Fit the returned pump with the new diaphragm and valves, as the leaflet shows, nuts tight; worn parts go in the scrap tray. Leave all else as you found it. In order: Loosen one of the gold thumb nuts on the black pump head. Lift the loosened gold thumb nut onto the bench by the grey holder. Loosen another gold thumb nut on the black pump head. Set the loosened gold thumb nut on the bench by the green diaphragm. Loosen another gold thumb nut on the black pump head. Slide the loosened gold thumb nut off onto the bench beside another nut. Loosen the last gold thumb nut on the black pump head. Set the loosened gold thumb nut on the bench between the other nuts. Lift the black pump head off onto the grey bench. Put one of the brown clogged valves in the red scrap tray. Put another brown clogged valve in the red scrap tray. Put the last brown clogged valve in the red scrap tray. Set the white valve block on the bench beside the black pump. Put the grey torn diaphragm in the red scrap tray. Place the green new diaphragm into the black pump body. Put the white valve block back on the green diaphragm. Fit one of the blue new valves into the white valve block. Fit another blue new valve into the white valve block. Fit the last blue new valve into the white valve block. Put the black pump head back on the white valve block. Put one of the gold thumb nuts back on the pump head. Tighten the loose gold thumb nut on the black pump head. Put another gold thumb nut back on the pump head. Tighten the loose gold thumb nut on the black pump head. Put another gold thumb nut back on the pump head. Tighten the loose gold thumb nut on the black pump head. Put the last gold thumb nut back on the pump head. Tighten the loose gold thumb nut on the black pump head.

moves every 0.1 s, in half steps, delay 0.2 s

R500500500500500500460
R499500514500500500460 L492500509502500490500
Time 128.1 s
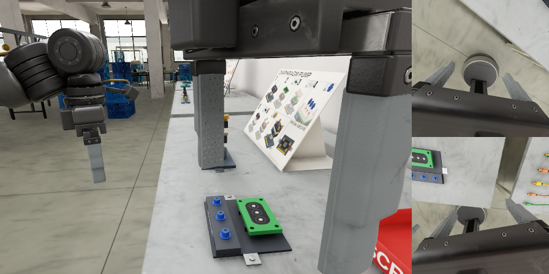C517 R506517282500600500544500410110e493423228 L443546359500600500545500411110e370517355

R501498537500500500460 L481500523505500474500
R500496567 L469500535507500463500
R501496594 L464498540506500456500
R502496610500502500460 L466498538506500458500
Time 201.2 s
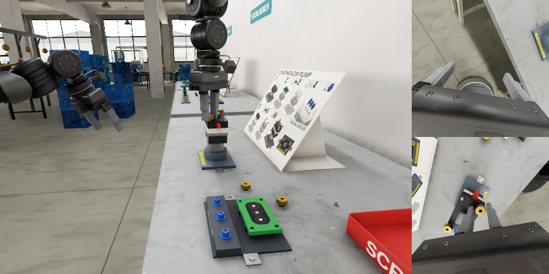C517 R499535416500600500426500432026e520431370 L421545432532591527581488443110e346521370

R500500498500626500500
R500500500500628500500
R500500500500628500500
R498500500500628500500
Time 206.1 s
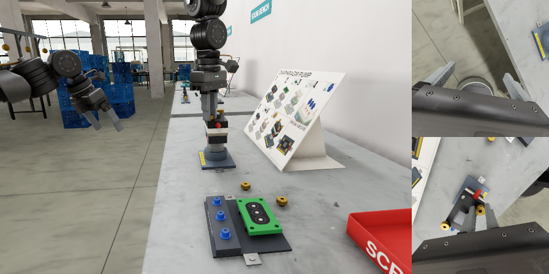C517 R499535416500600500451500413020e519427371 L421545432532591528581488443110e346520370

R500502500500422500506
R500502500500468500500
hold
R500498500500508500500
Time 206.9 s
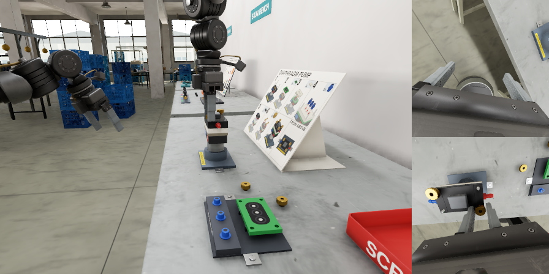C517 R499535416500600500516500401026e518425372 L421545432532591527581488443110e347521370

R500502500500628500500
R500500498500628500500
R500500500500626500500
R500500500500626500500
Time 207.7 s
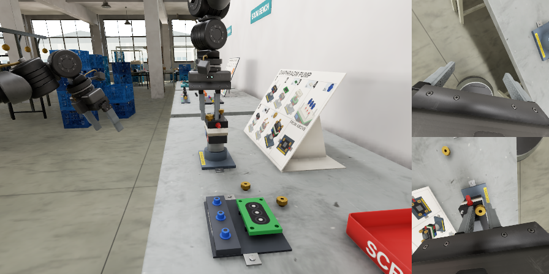C517 R499535416500600500400500504026e523438367 L421545432532591527581488443110e347521370

R500500498500626500500e500506498
R500500500500626500500e497496506
R498500500498626500500
R498500500500626500500e497498506
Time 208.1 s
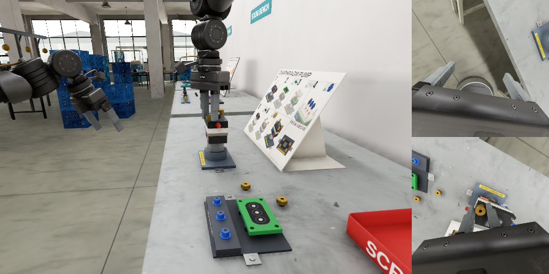C517 R500535416500600500441500581026e523442365 L421545432532591527581488443110e346521370

R500500500500628500500
R502498500500628500500e500496502
R500500498500628500500e500500500
R500500500500626500500e500498500
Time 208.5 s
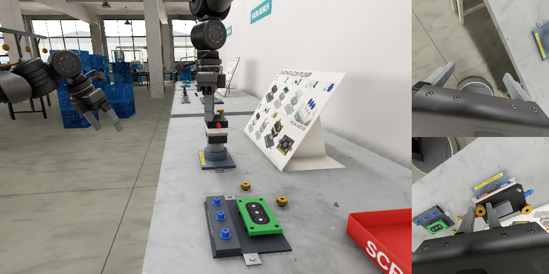C517 R499535416500600500526500597026e523442366 L421545432532591527581488443110e346521370

R498502500500626500500e500500498
R500500500500628500500e500500500
R500498500500628500500e500496500
R500500500500628500500
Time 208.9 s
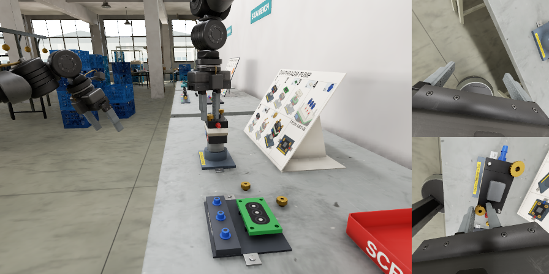C517 R499535416500600500592500540026e523442366 L421545432532591527581488443110e346521370

R500500500500626500500e501516494
R500502498500620502474
R500498500500578500500
R500500500500532500500
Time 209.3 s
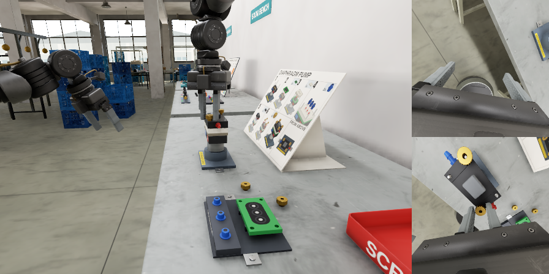C517 R499535416500600500588500453026e523444365 L421545432532591527581488443110e346521370

hold
hold
hold
R500500500500448500500
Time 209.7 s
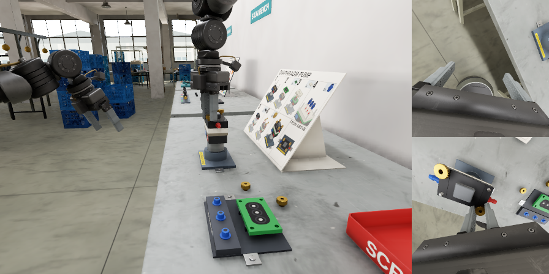C517 R499535416500600500566500425020e523446365 L421545432532591527581488443110e346521370

R500500500500400500500e499476508
R500498500500374500500
R500498500500374500500
R500498500500374500500
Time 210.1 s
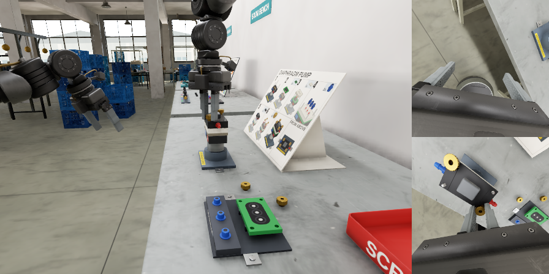C517 R499535416500600500588500452020e523444365 L421545432532591527581488443110e346521370

R500498500500372500500e496466509
R500498500500374500500
R500498500500372500500
R500498500500372500500e492466513
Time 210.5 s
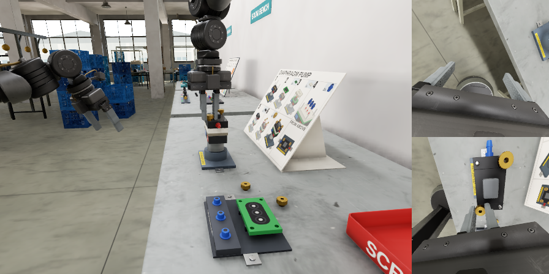C517 R499535416500600500593500538020e522438367 L421545432532591527581488443110e346521370

R500498500500372500500
R500498500500374500500
R500498500500372500500
R500498500500374500500
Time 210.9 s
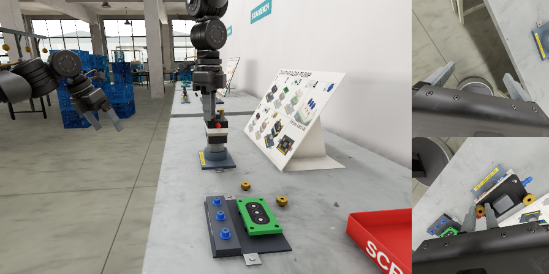C517 R499535416500600500528500596020e521431369 L421545432532591527581488443110e346521370

R500498500500374500500e495486507
R500498500500372500500e500496502
R500498500500372500500e502502500
R500498500500372500500e502500498 Le500500500
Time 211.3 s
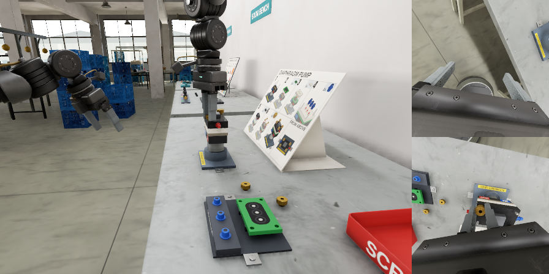C517 R499535416500600500443500582020e519427371 L421545432532591527581488443110e346521370

R500498500500374500500e500498502
R500498500500374500500e500498502
R500498500500372500500e500496502
R500498500500372500500e500496502
